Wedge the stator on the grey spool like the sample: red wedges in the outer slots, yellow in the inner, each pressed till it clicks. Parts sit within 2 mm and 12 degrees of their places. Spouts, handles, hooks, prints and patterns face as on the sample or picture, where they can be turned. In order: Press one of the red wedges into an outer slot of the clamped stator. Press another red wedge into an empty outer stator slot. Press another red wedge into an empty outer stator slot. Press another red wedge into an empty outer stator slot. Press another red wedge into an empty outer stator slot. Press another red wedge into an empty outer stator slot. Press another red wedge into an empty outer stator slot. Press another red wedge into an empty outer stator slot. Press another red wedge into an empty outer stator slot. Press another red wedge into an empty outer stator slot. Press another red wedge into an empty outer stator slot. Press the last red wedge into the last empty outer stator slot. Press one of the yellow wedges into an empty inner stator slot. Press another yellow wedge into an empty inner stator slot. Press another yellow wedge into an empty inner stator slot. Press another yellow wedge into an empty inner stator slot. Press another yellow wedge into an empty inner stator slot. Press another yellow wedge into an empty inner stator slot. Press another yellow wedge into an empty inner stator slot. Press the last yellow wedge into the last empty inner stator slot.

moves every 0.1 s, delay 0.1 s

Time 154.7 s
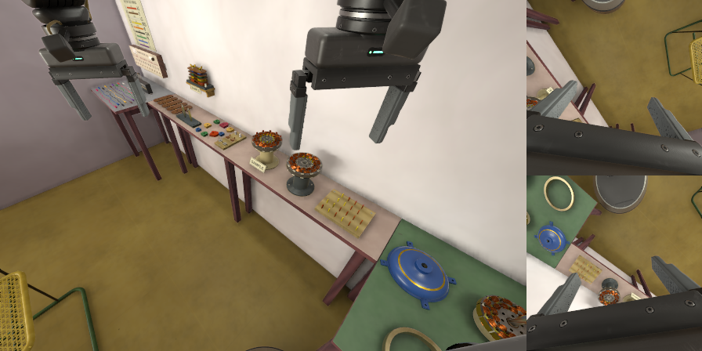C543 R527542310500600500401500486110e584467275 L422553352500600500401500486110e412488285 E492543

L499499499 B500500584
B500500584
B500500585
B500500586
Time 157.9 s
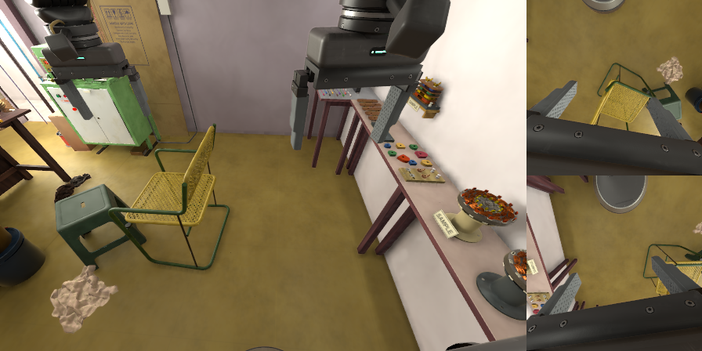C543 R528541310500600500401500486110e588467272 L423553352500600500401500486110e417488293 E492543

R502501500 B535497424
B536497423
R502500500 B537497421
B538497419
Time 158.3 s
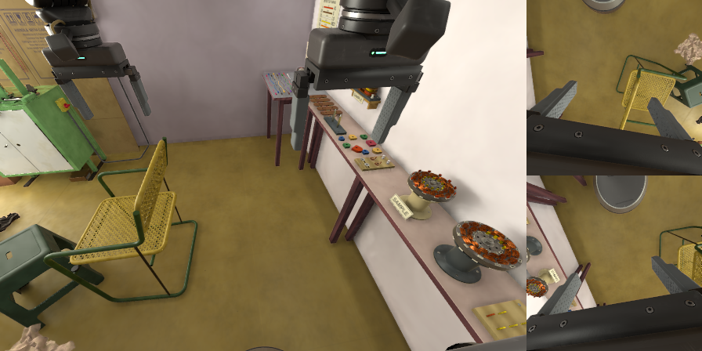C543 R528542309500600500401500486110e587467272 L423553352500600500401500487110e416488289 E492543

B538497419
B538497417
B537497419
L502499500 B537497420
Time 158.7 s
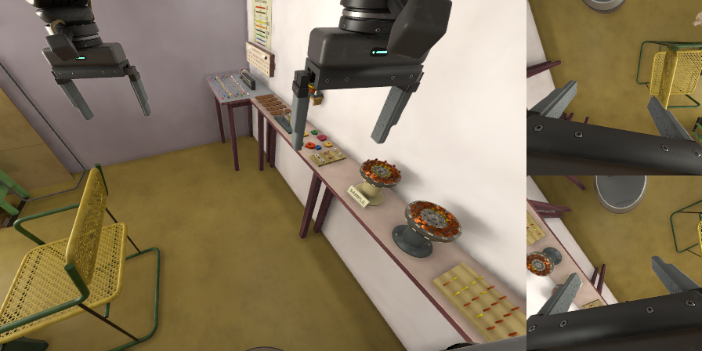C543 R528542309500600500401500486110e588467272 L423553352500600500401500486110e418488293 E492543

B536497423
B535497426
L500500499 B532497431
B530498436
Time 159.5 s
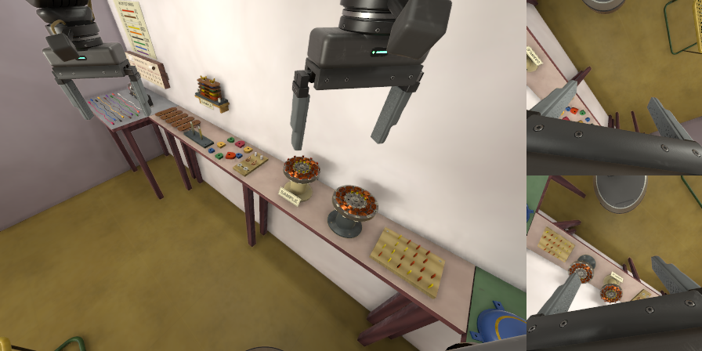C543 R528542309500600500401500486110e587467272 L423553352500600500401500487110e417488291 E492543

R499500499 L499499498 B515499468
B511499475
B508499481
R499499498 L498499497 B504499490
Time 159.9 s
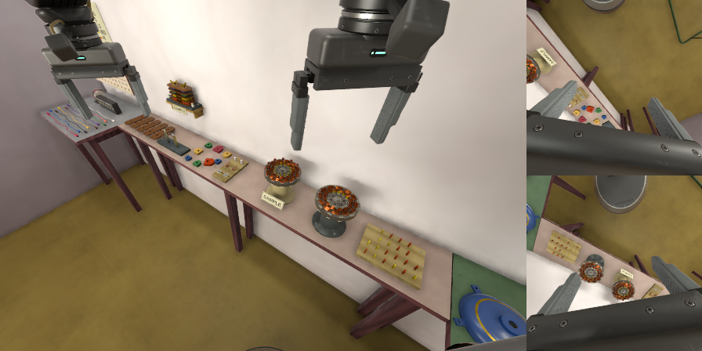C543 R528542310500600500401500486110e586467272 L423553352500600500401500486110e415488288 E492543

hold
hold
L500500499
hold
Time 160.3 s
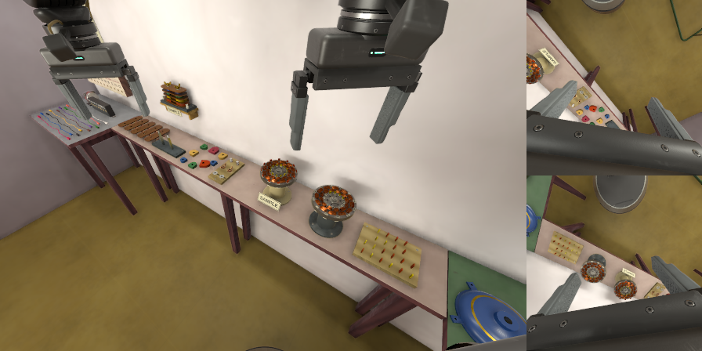C543 R528542310500600500401500486110e586467273 L422553352500600500401500486110e415488289 E492543

hold
hold
hold
hold
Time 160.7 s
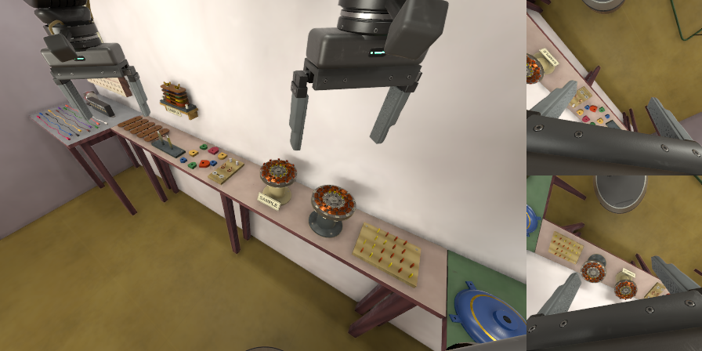C543 R528542310500600500401500486110e586467272 L422553352500600500401500487110e415488288 E492543

hold
E490500
E465500
E431500
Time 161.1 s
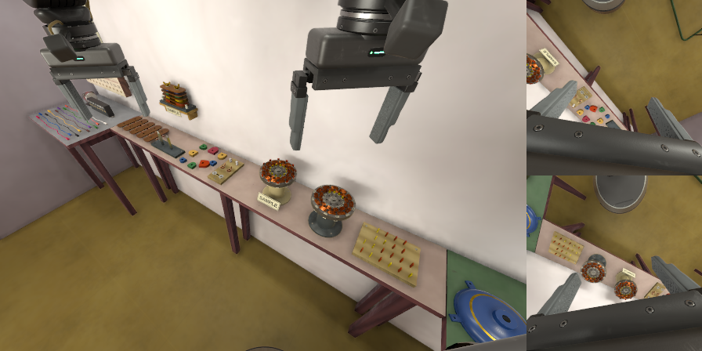C543 R524542311500600500402500482110e584467276 L417553348500600500402500482110e412488285 E490543

E401500
E386500
E391499
E415499
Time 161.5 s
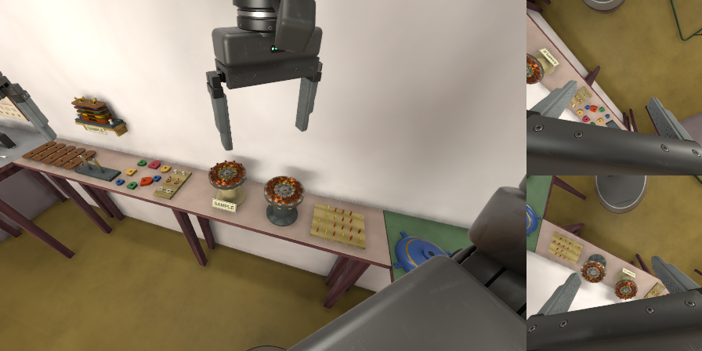C543 R492542313500600500415500447110e560467304 L378553308500600500415500447110e398488247 E468543

E448500
hold
hold
hold
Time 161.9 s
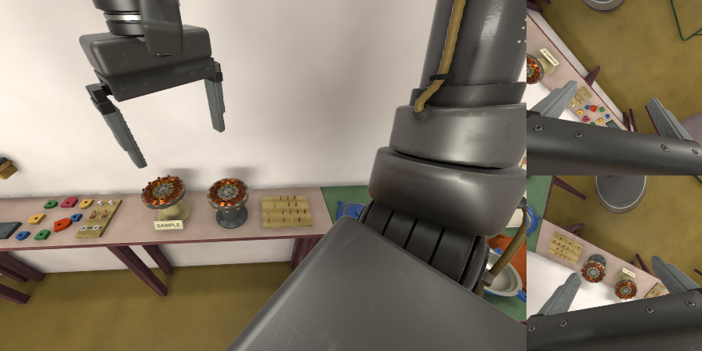C543 R472542309500600500430500428110e541467315 L363553278500600500430500429110e396488223 E454543

hold
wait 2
R501501501500502500460
R502502503500505500460e499504508
R503505507500510500460e498507516
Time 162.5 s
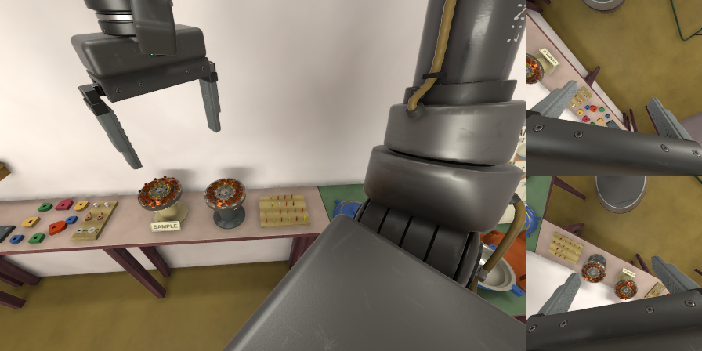C543 R472542309500600500429500429108e541468317 L363553277500600500430500428110e396488222 E454543

R504508510501515500460e497510522
R506511514501519500460e497514527
R507512515501521500460e497516528
R507512515501521501460e500514523
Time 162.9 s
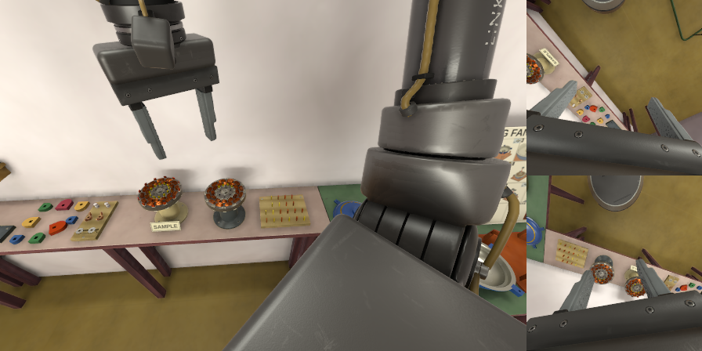C543 R474546314500600501414500449044e540473327 L363553277500600500430500428110e396488222 E454543

R506512515501521501470
R507511514501521500500
R507511514500521500500
R507512514501521501500
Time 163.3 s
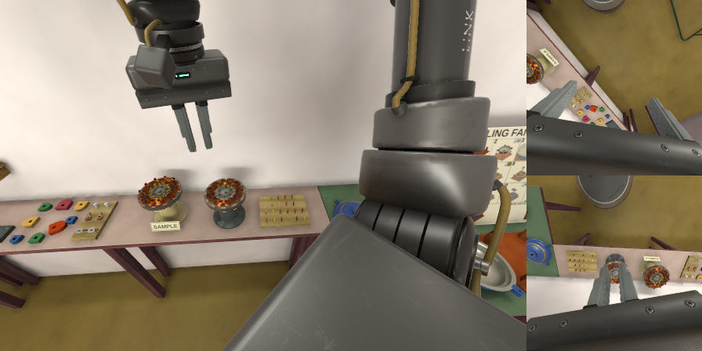C543 R477550319500600502404500473014e541477333 L363553277500600500430500428110e396488222 E454543

R506513515501521501500
R507512515501522501500
R507512515500522501500
R507512514501521501500
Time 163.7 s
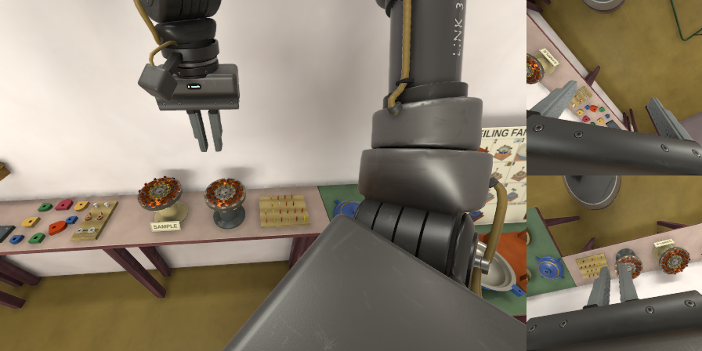C543 R480555326499600503400499506014e543480338 L363553277500600500430500428110e396488222 E454543

R506512514501520501500e505506507
R506512514501521501500
R506512514500521501500
R507513514501521501500
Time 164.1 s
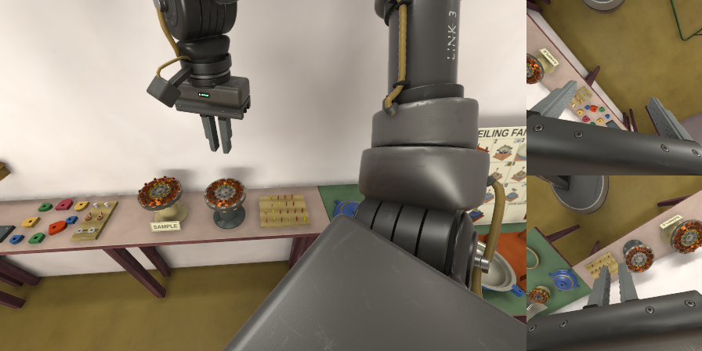C543 R482560331499600504405497531014e545483341 L363553277500600500430500428110e396488222 E454543

R507513514501521501500
R506513514501521501500
R506513514500521501500
R506513514500521501500e505507507
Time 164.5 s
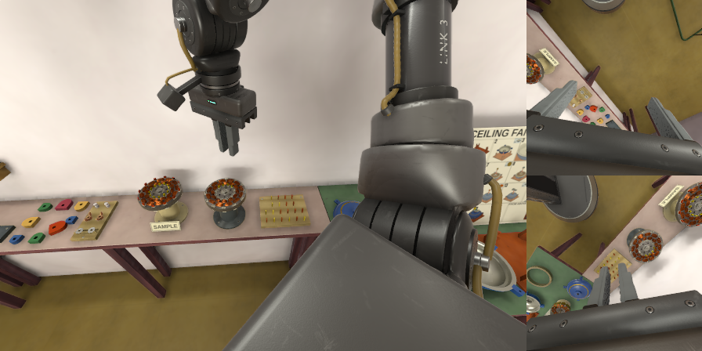C543 R485566337499600505420496560014e547487345 L363553277500600500430500428110e396488222 E454543

R507513514501521501500
R507513513501521502500
R506513513501521502500
R506513514501521502500
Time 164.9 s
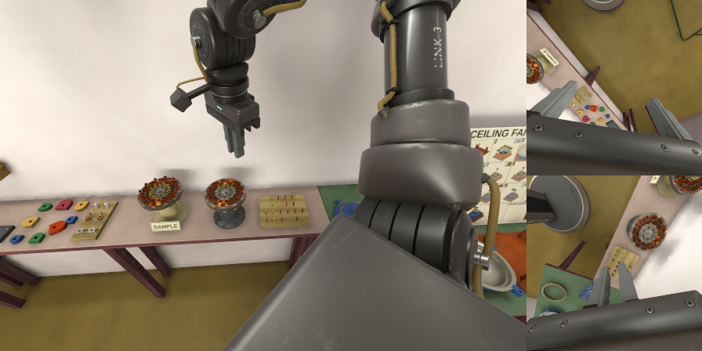C543 R487570342498600506439494579014e549491349 L363553277500600500430500428110e396488222 E454543

R506513514501521501500
R506513513500521501500
R506513513500521502500
R506514513501521502500
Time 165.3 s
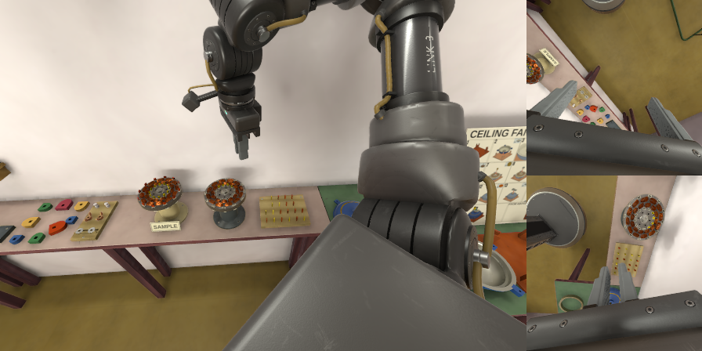C543 R489576347499600507464493593014e551495352 L363553277500600500430500428110e396488222 E454543

R506514513501521502500e505508506
R506514513501521502500
R506513513501521502500
R506514513500521502500
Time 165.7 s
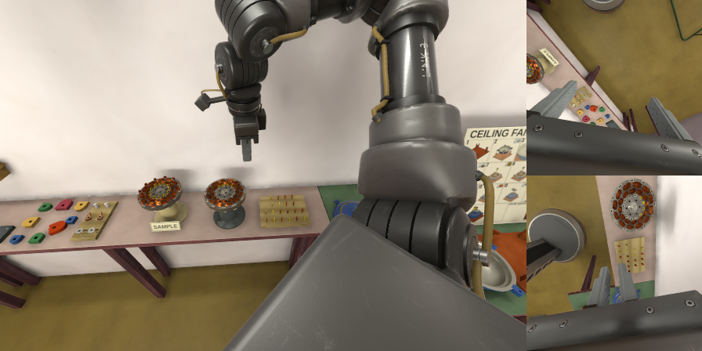C543 R492581353498600509493491599014e553499355 L363553277500600500430500428110e396488222 E454543

R506514513500521502500
R505515513501521502500
R506514512501521502500
R506514512501521502500
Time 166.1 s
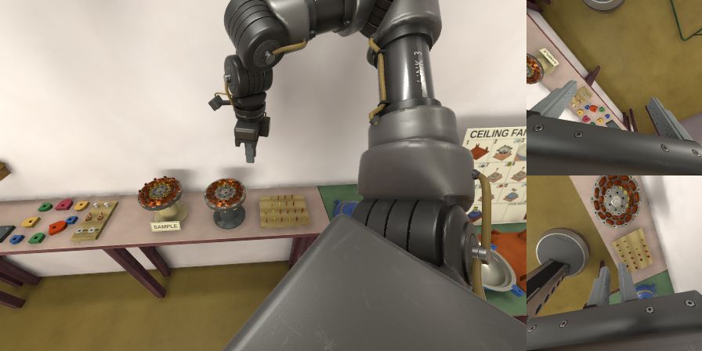C543 R494587358498600510522491597014e555504358 L363553277500600500430500428110e396488222 E454543

R506514512500521503500e505509504
R506515512500521503500
R505515512501521503500
R505515512501521502500
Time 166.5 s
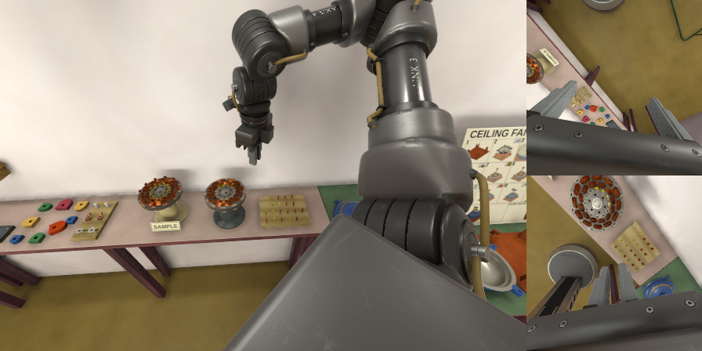C543 R496594363497599511553492584014e557508360 L363553277500600500430500428110e396488222 E454543

R505515512500521502500
R505515512500521503500
R505515512500521503500
R506515511501521503500
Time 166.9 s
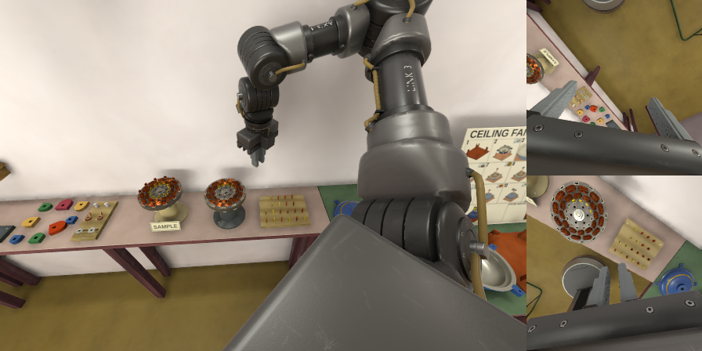C543 R498599368497599512573494568014e559514363 L363553277500600500430500428110e396488222 E454543

R505515511501521503500
R505516510500521503500e503508503
R505515511500521503500e502508503
R504513509500519502500
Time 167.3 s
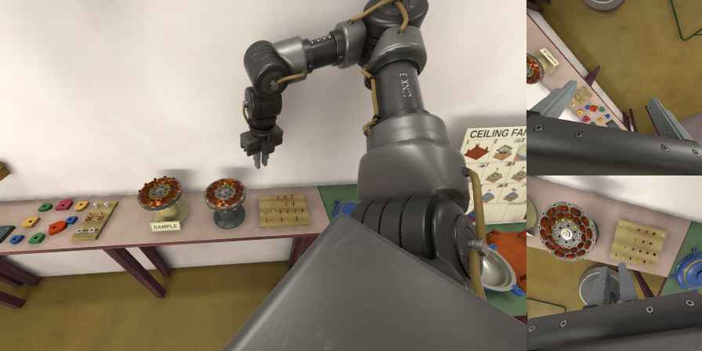C543 R500606372497599512590497544014e560517364 L363553277500600500430500428110e396488222 E454543

R503511507500518502500
R502507505501513502500
R502504503501508501500
R501501501500504501500
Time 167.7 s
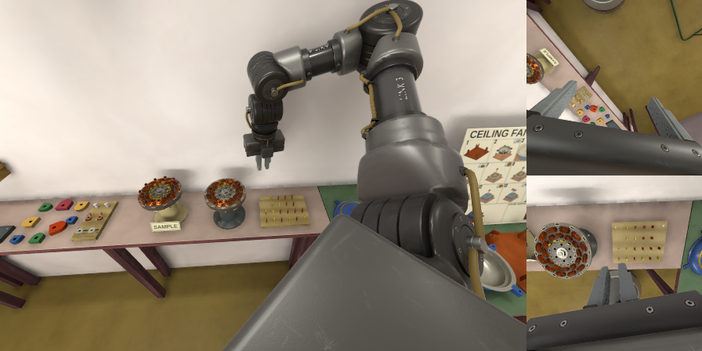C543 R502610375497599514597500522014e560520365 L363553277500600500430500428110e396488222 E454543

R500500500
hold
hold
R501503496
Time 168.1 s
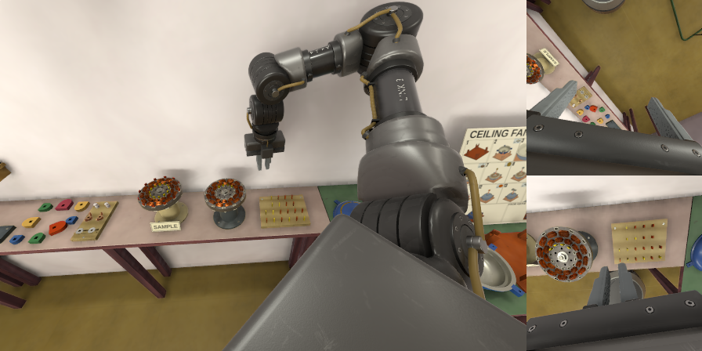C543 R502610375497599513598500521014e561520365 L363553277500600500430500428110e396488222 E454543

R502507492
R504518486498501500500
R505528482497502499500e498521508
R505539481497503499500
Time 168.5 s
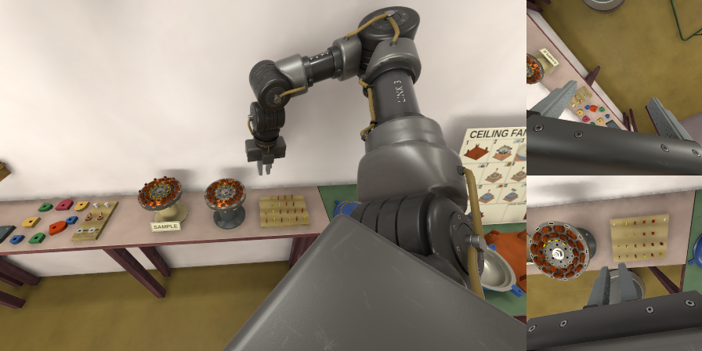C543 R503616370497599512598500520014e560525367 L363553277500600500430500428110e396488222 E454543

R504545485497504500500e495533510
R504550488497504500500e495537510
R503550491497503500500e495541509
R502550494497503500500e493540507
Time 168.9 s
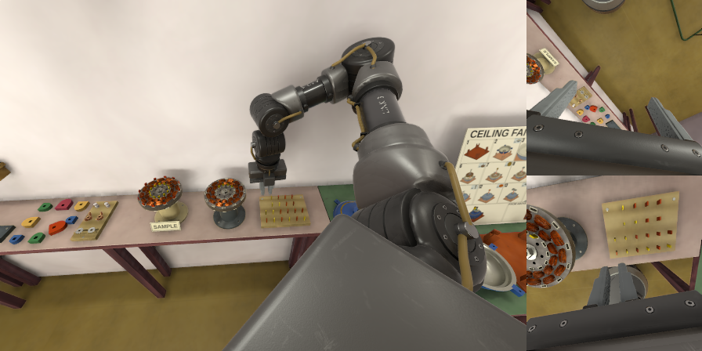C543 R504635365499600508599500515014e558538371 L363553277500600500430500428110e396488222 E454543

R501550495497503500500e496540506
R501549497497503500500e495539504
R501547497497503500500
R501543498497503500500
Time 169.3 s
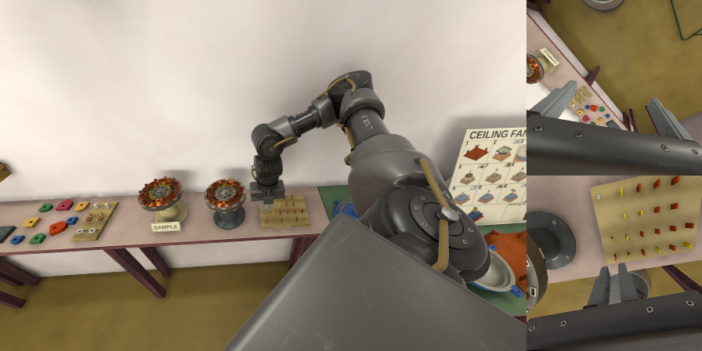C543 R505658364500600503600500510014e555554373 L363554277500600500430500428110e396488222 E454543

R500534499497503500500
R500523500
R500513499499501500500
R500505499
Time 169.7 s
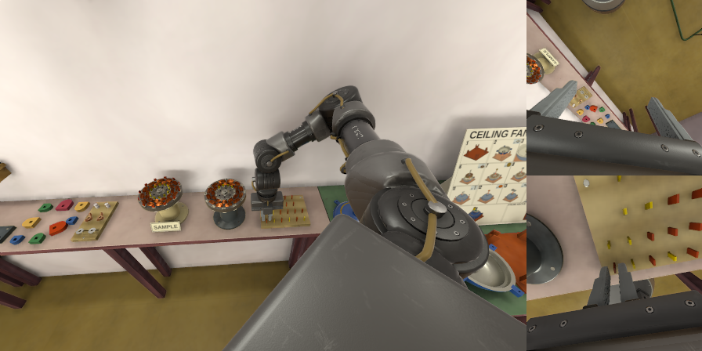C543 R505666363500600500600500508014e553561373 L363553277500600500430500428110e396488222 E454543

hold
hold
hold
R500499500500500500486
hold
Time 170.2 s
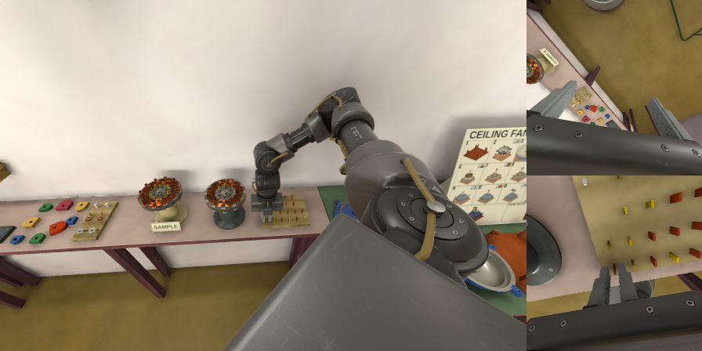C543 R505667363500600500600500507012e553561373 L363553277500600500430500428110e396488222 E454543

hold
R500500500
R500498500
R500495500
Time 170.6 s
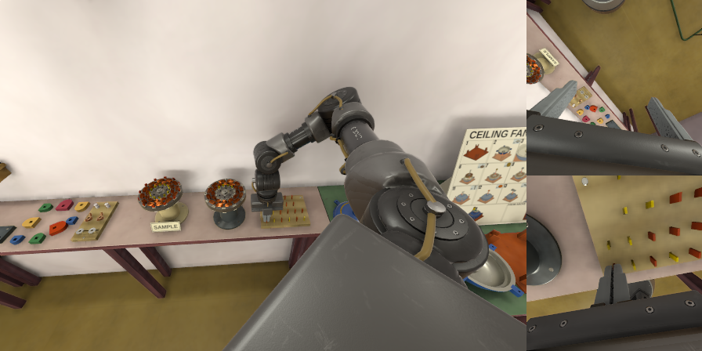C543 R505667363500600500600500507002e553561373 L363553277500600500430500428110e396488222 E454543

R499486500
R499476501
R496465502
R494457503e502475499
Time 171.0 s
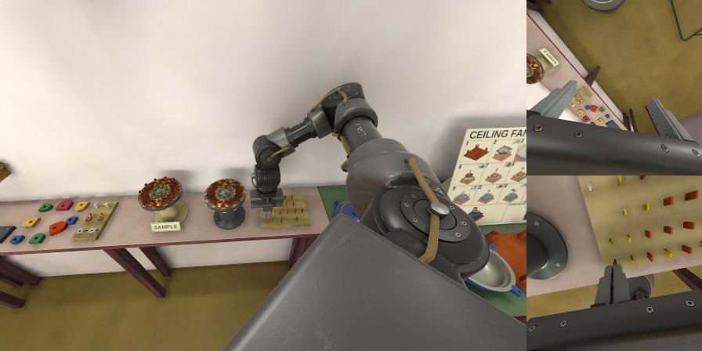C543 R504658364500600500600500507002e555556373 L363553277500600500430500428110e396488222 E454543

R490452506e498471499
R486452508500501499500
R481453510
R478456512
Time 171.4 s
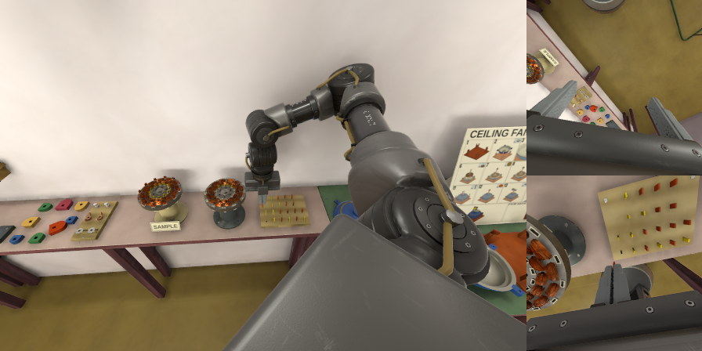C543 R499638367500600500600500507002e554545372 L363553277500600500430500428110e396488222 E454543

R473461515
R469469517e474478498
R471485516e472482498
R477502513e474489498
